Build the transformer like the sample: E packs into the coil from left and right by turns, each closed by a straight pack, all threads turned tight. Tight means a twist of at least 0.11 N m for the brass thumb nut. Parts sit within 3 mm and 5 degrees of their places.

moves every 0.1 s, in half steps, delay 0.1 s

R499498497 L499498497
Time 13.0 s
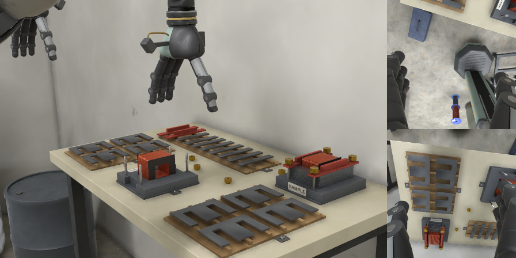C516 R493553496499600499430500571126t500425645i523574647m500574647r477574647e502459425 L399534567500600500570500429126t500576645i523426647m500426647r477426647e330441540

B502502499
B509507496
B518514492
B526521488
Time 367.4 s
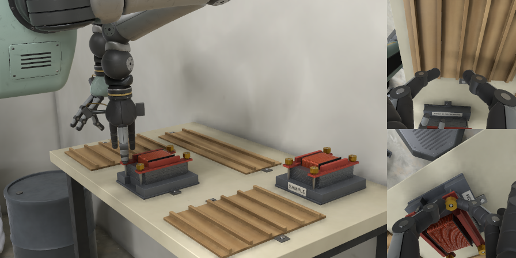C516 R453599550500600500492500600012t500484644i523589640m500513645r477579645e510495519 L434592606500600500583500555033t500526645i523398629m500475647r477398629e385488650

R500496500500542500500
R500496500500538500500
R500496500500524500500
Re501496498
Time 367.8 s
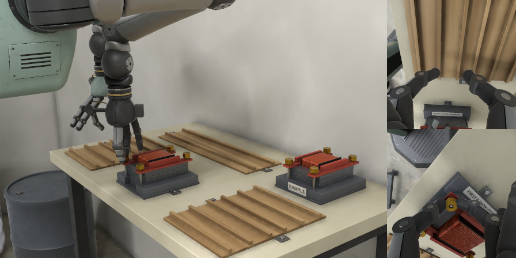C516 R452599550500600499518501598011t500484644i523589640m500513645r477579645e511497519 L434592606500600500583500555033t500526645i523398629m500475647r477398629e385488650

R504498498
hold
Rt500516493m500478489r500499500
Rt500506498m500492497
Rt500499500m500500501r500501500
Rm500501500r500501500
R504496498
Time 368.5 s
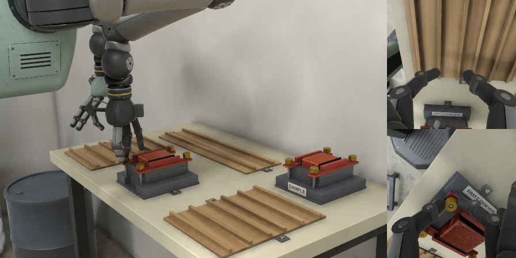C516 R452599550500600500519501598015t500482645i523589640m500515646r477579645e511496519 L434592606500600500583500555033t500526645i523398629m500475647r477398629e386488650

R504480498501498498500t500500499m500500499
R508464503501490498500t500498499m500502499
R528464515500462500500t500495500i500505497m500506500r500508496
R547476527500434500500i500509493m500507501r500513492e512462477
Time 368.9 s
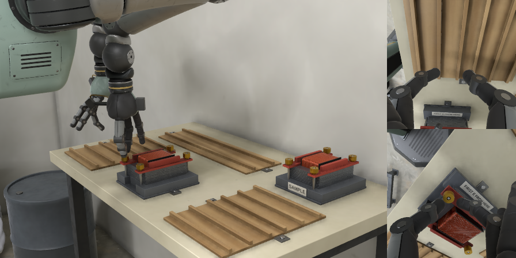C516 R456593552500600500506500600019t500480644i523589640m500517645r477581644e512492517 L434592606500600500583500555033t500526645i523398629m500475647r477398629e386488650

R556488535500416500500r500514492e506464483
R556496535498408499500i500506496m500503501r500513491
R554498534500406500500r500511492
R554498534501406498500i500508493m500501500r500505496
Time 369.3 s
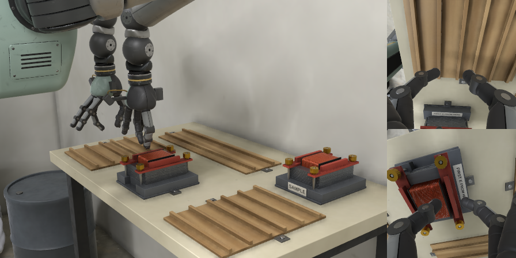C516 R468592560500600499444500583028t500476645i523596635m500522647r477596635e513485514 L434592606500600500583500555033t500526645i523398629m500475647r477398629e385488650

R554500534501408498500m500501500r500507494e497476498
R554502531500414500500r500504496e490476505
R543508525500436500500
R532510517501458498500
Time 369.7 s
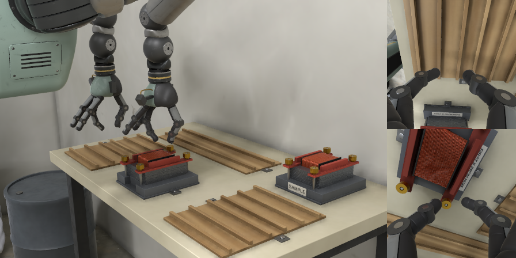C516 R479593567500600499407500537029t500476645i523602630m500523647r477601630e512481514 L434592606500600500583500555033t500526645i523398629m500475647r477398629e385488650

R516508508501480498500
R504502500
hold
hold
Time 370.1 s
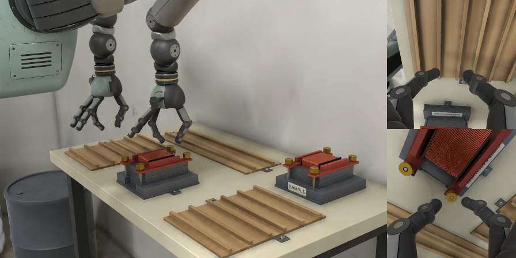C516 R481594568500600500404500528029t500476645i523602629m500523647r477602629e512481514 L434592606500600500583500555033t500526645i523398629m500475647r477398629e385488650

hold
R498508496
R498518496
R498520496
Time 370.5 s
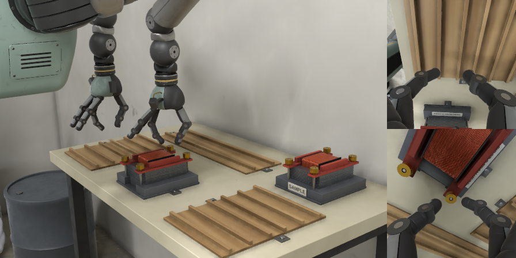C516 R481596568500600500404500529029t500476645i523602629m500523647r477602629e512483515 L434592606500600500583500555033t500526645i523398629m500475647r477398629e385488650

R499518497
R498510496
hold
hold
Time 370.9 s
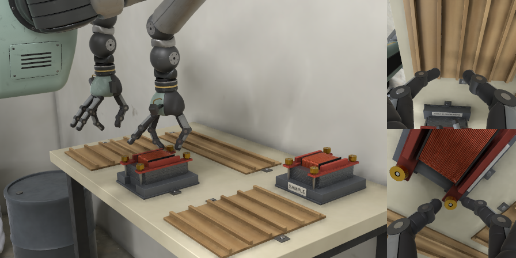C516 R481599568500600500404500529029t500476645i523602629m500523647r477602629e512484515 L434592606500600500583500555033t500526645i523398629m500475647r477398629e385488650

hold
R502500497t500501500m500498500
Rt500504500m500495500
Rt500508500m500492500
Rt500510500m500490500
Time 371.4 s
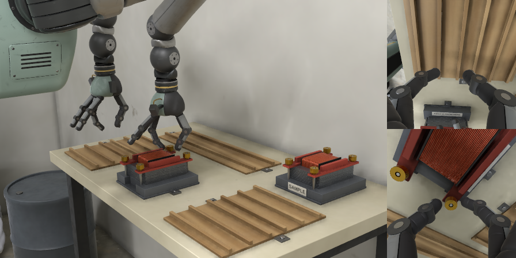C516 R481599568500600500404500529024t500478645i523602629m500520647r477602629e512485515 L434592606500600500583500555033t500526645i523398629m500475647r477398629e385488650

Rt500503499m500495498r500500501
Rt500509496i500496503m500485493r500497503
Rt500517492i500494505m500473486r500494505
R499498497500502500500t500521490i500494505m500468483r500494505
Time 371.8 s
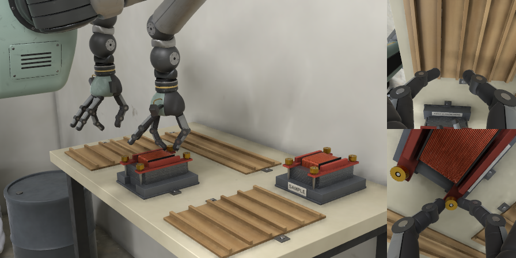C516 R481599568500600500404500529014t500483644i523600631m500514646r477601631e512485515 L434592606500600500583500555033t500526645i523398629m500475647r477398629e385488650

R501496498500518500500i500494505m500470483r500494505
R501496498502536501500t500521490i500494505m500470483r500494505
R501498498502544501500i500493505r500493505
R499496497500544500500i500493504r500493505
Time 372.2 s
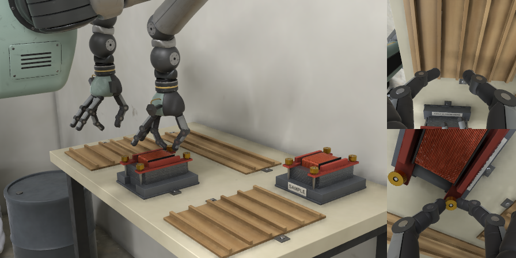C516 R481599568500600500411500545012t500484644i523593637m500513645r477594636e513487514 L434592606500600500583500555033t500526645i523398629m500475647r477398629e385488650

R499496497500544500500i500494504e499508502
R499498497500544500500i500494504r500495503
R499496497500546500500i500494504r500497501
R499496497500546500500i500497502r500498501
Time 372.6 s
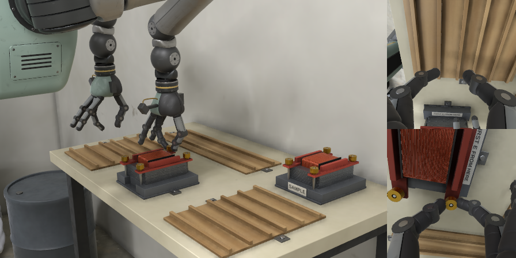C516 R481599568500600499430500572012t500484644i523586642m500514645r477587641e514489514 L434592606500600500583500555033t500526645i523398629m500475647r477398629e385488650

R502498501503544499500r500497502
R503498502503542499500i500501499r500495502
R505496503500526500500i500502499r500497502
R506498502500510500500
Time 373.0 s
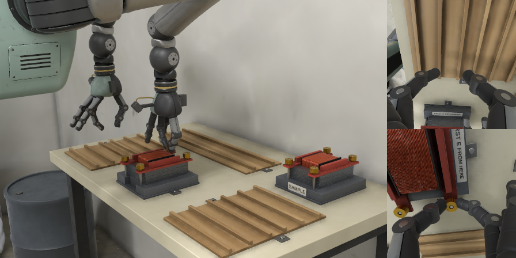C516 R480599568500600500455500589011t500484644i523584643m500513645r477582643e515492513 L434592606500600500583500555033t500526645i523398629m500475647r477398629e385488650

Ri500499500m500471484r500498501
R508496503i500502499r500500499
Rt500515493m500478489r500501499
Rt500505498i500502499m500492497r500502499
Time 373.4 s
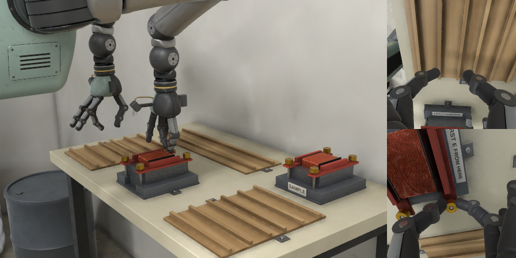C516 R480599568499600499457500590010t500484644i523586642m500512645r477581644e515492513 L434592606500600500583500555033t500526645i523398629m500475647r477398629e385488650

Rt500499500i500499501m500501500r500501500
hold
R506496499
R504484493500492500500t500500499m500500499
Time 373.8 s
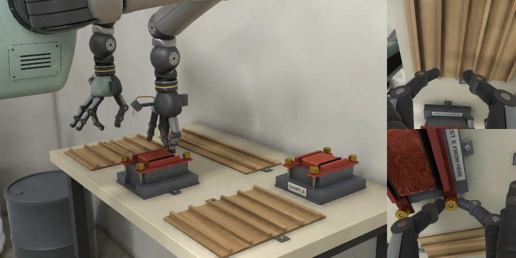C516 R481599568500600500457500590016t500482644i523586642m500515646r477583643e515492513 L434592606500600500583500555033t500526645i523398629m500475647r477398629e385488650

R507470485501480498500t500498499m500502499
R518472464501454498500t500494500i500505497m500505499r500506496e514464471
R531486446500430500500t500495501i500508494m500507501r500512492e517462458
R539496437500418500500t500496501i500513490r500515490
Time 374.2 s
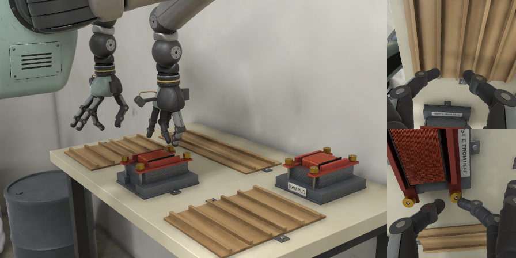C516 R484594564500600500436500577021t500479644i523586642m500518645r477586642e518485506 L434592606500600500583500555033t500526645i523398629m500475647r477398629e386488650

R537500441498418499500t500497501i500510492r500513491
R529498454498434499500i500509493r500508493
R517498468500456500500r500504496
R507498481500478500500r500504497
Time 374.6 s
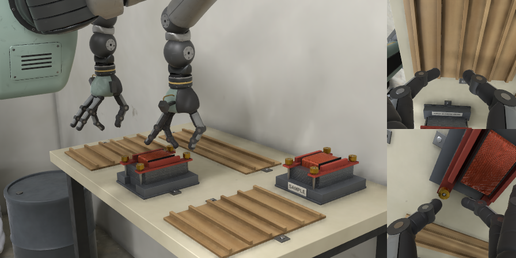C516 R491594553500600500406500534028t500476645i523593637m500522646r477599632e521481497 L434592606500600500583500555033t500526645i523398629m500475647r477398629e385488650

Ri500505496r500504496
hold
R501500498500500500500
Ri500504497
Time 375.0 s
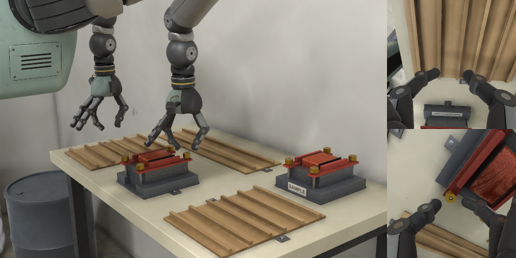C516 R492594552500600500404500529029t500476645i523596635m500522646r477602630e521481497 L434592606500600500583500555033t500526645i523398629m500475647r477398629e385488650

Ri500504497
R498500496i500504497
R497508498i500504496
R498516499i500504496
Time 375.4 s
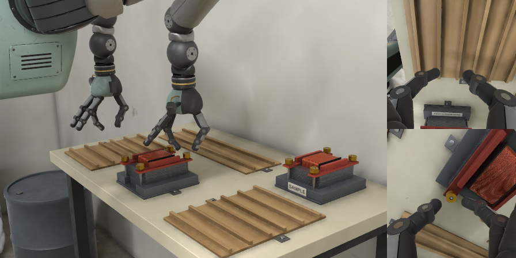C516 R492594551500600500404500528029t500476645i523599632m500522646r477602629e521481497 L434592606500600500583500555033t500526645i523398629m500475647r477398629e385488650

R499520497
R499520497
R499512497
hold
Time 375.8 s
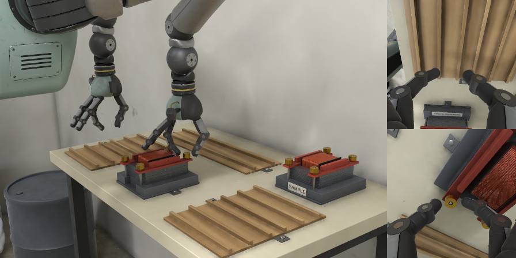C516 R492599552500600500404500528029t500476645i523602629m500522646r477602629e521484498 L434592606500600500583500555033t500526645i523398629m500475647r477398629e385488650

hold
Rt500501500m500499500
Rt500504500m500496500
Rt500508500m500492500
Rt500511500m500490500
Rt500503500i500499501m500496499r500500501
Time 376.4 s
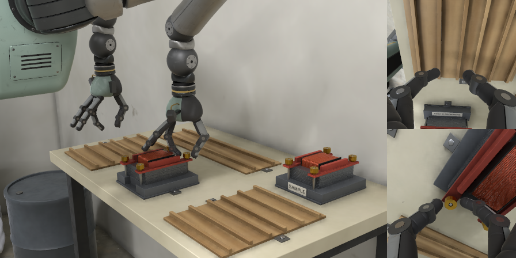C516 R492599552500600500404500528019t500480645i523603629m500517646r477602629e521484498 L434592606500600500583500555033t500526645i523398629m500475647r477398629e385488650

Rt500508496i500496503m500487494r500497503
Rt500516492i500494505m500475487r500494505
Rt500521489i500494505m500470483r500494505
Rt500520490i500494505m500471484r500494505
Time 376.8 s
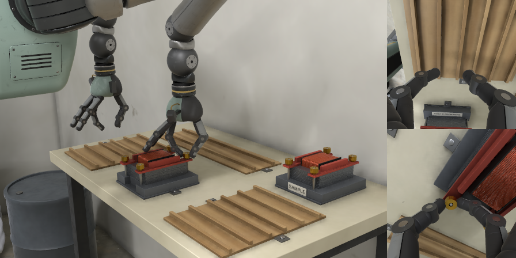C516 R492599552500600500404500528013t500483644i523598632m500514645r477599632e521484498 L434592606500600500583500555033t500526645i523398629m500475647r477398629e385488650

Rt500521490i500494505m500470484r500494505
Ri500493505r500493505
Rr500493505
Ri500493504r500493504
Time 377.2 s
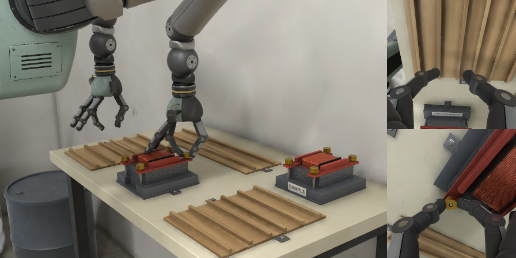C516 R492599552500600500404500529012t500484644i523594636m500513645r477592638e521484498 L434592606500600500583500555033t500526645i523398629m500475647r477398629e385488650

Ri500506496m500471484r500506496
Ri500512490r500512491
Rr500512490
Rr500508493
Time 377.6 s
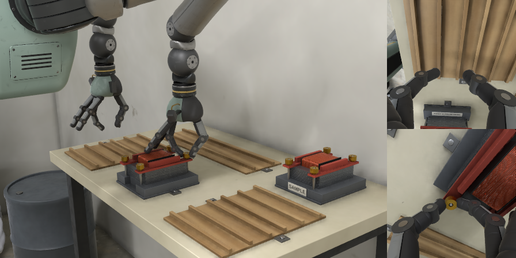C516 R492599552499600500404499529012t500484644i523600631m500513645r477598633e521484498 L434592606500600500583500555033t500526645i523398629m500475647r477398629e385488650

Rr500504496
Ri500503497r500502498
hold
hold
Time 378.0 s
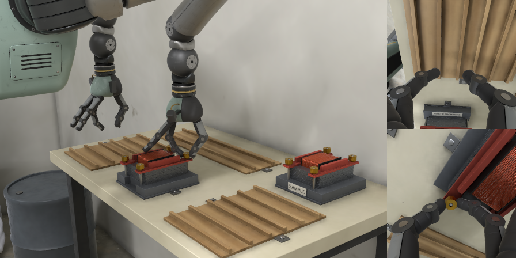C516 R492599552500600500404500528012t500484644i523601631m500513645r477602629e521484498 L434592606500600500583500555033t500526645i523398629m500475647r477398629e385488650

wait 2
R499498497500518500500e498496503
R499498497500536500500
R499496497500544500500
R499496497500546500500
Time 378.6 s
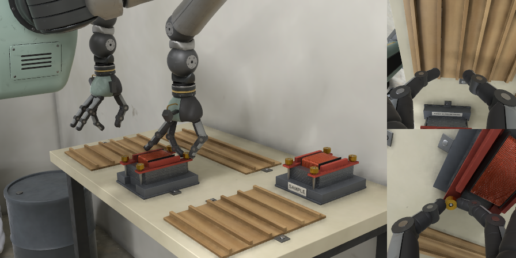C516 R492599552500600500412500548012t500484644i523601631m500513645r477602629e521485498 L434592606500600500583500555033t500526645i523398629m500475647r477398629e385488650

R499498497500544500500
R499498497500544500500
R498496499500544500500
R498496499502544501500
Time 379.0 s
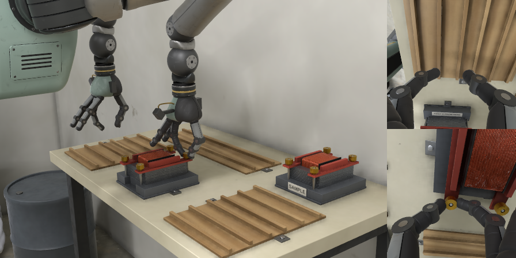C516 R492599552500600499433500575012t500484644i523601631m500513645r477602629e522488497 L434592606500600500583500555033t500526645i523398629m500475647r477398629e385488650

R498498499503544499500
R498498499501542498500e502504501
R498496499500526500500
hold
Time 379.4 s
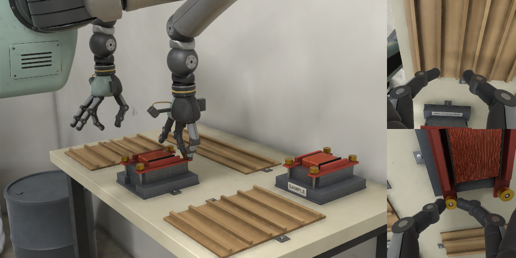C516 R492599552500600500456500590012t500484644i523601631m500513645r477602629e523489496 L434592606500600500583500555033t500526645i523398629m500475647r477398629e386487650

R499498497500502500500
hold
R498498499500504500500
R498496499500518500500
R498496499500534500500
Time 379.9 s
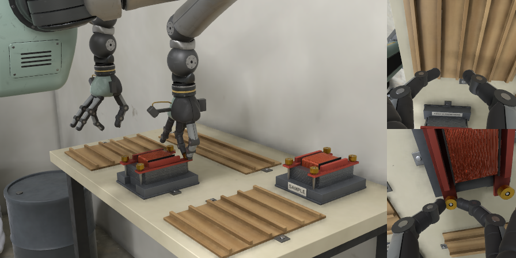C516 R492599552500600500459500591012t500484644i523601631m500513645r477602629e523489496 L434592606500600500583500555033t500526645i523398629m500475647r477398629e385488650

R498498499500542500500
R498498499500544500500
R495498497502542501500
R494496498502542501500
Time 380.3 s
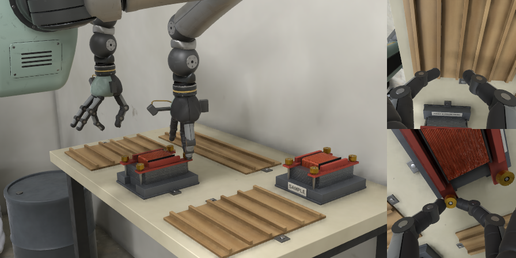C516 R493599552500600500488500599011t500484644i523601631m500513645r477602629e524492495 L435592606500600500583500555033t500526645i523398629m500475647r477398629e385488650

R492496497500542500500e499506502
R491498499500538500500e502504501
R488498500501524503500e498506503
hold
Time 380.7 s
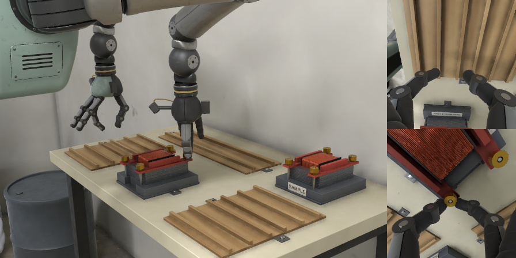C516 R494599551501600500517500599010t500484644i523601631m500512645r477602629e524493494 L435592606500600500583500555033t500526645i523398629m500475647r477398629e385488650

hold
hold
Rt500515493i500502498m500479489
R487496501500500500500t500505498i500501499m500492497
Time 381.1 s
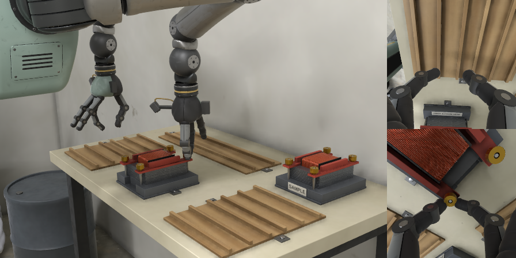C516 R494599551500600500519500598010t500484644i523601631m500512644r477602629e524493494 L435592606500600500583500555033t500526645i523398629m500475647r477398629e385488650

Rt500499500i500501500m500500501
R488494500m500501500
R493478496500494500500i500501499
R500462486500486500500t500500499m500499499
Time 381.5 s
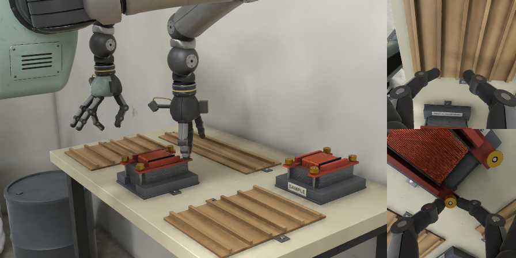C516 R492597551500600500517500598015t500482644i523601631m500515646r477602629e524492494 L434592606500600500583500555033t500526645i523398629m500475647r477398629e385488650

R512466458500458500500t500498500m500502499
R520482430500426500500t500492501i500501500m500508501e514472436
R524494416500408500500t500489501i500501499m500513501e514474426
R527498413498402499500t500486501m500514501e512476420
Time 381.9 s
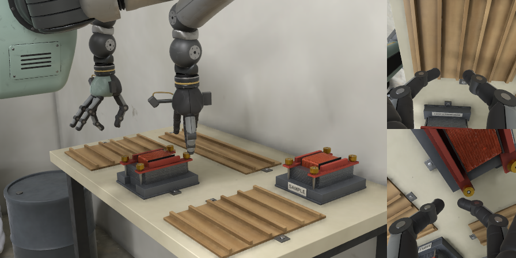C516 R496592539500600500470500596026t500477644i523602630m500520646r477602629e526486482 L434592606500600500583500555033t500526645i523398629m500475647r477398629e385488650

R524498416498402499500t500486501m500514501e509484418
R524498416498402499500t500486500i500503498m500513500e504488418
R523500418498402499500t500487500m500513500e502490414
R523500418499402497500t500487500i500502498m500513500
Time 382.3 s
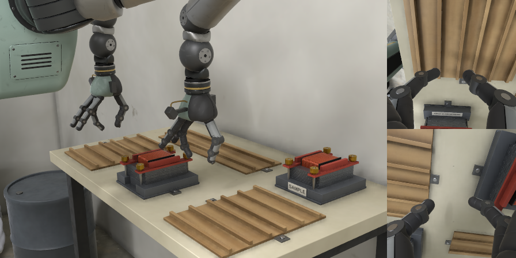C516 R502592521500600500414500551057t500462645i523602630m500537646r477602629e527483463 L434592606500600500583500555033t500526645i523398629m500475647r477398629e385488650

R523500418499404497500t500488500m500511500e493516401
R526498417498402499500t500492500
R524500421498404499500m500504500
R522498424499410497500e475526404
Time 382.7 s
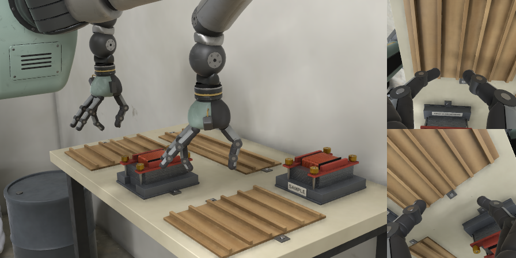C516 R507592504500600500402500482078t500451645i523603629m500547646r477602629e524485441 L434592606500600500583500555033t500526645i523398629m500475647r477398629e385488650

R517498440499428497500
R512500458498450499500
R506500480498474499500
hold
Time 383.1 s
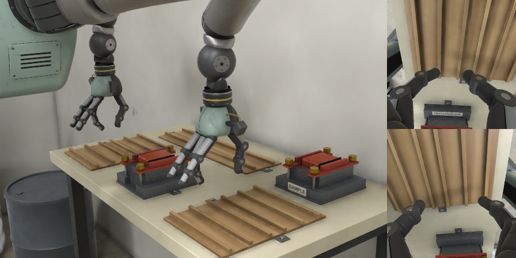C516 R510592494500600500416500445079t500451645i523603629m500548646r477602629e520489429 L434592606500600500583500555033t500526645i523398629m500475647r477398629e385488650

R497498501500498500500
hold
hold
hold
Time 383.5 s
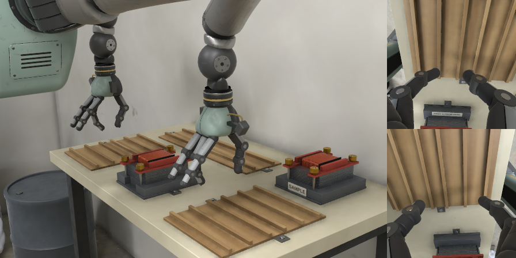C516 R510592494500600500417500445079t500451645i523603629m500548646r477602629e520489429 L434592606500600500583500555033t500526645i523398629m500475647r477398629e385488650

hold
hold
R497498501
hold
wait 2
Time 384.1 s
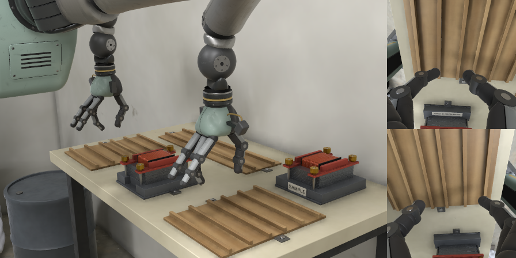C516 R510592494500600500417500445079t500451645i523603629m500548646r477602629e520489429 L434592606500600500583500555033t500526645i523398629m500475647r477398629e385488650

hold
hold
hold
hold
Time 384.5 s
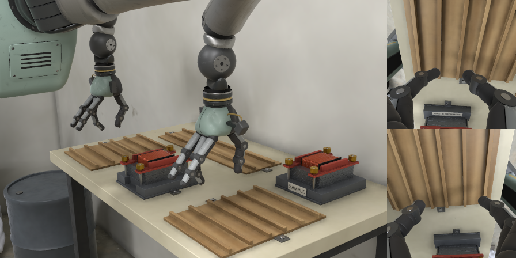C516 R510592494500600500417500445079t500451645i523603629m500548646r477602629e520489429 L434592606500600500583500555033t500526645i523398629m500475647r477398629e385488650

hold
hold
hold
hold
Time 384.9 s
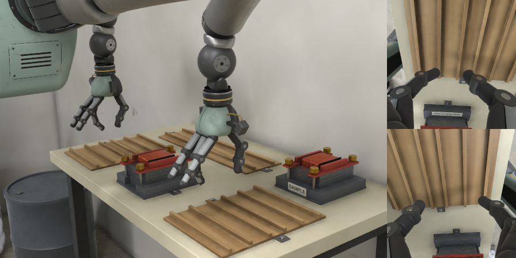C516 R510592494500600500417500445079t500451645i523603629m500548646r477602629e520489429 L434592606500600500583500555033t500526645i523398629m500475647r477398629e385488650

done
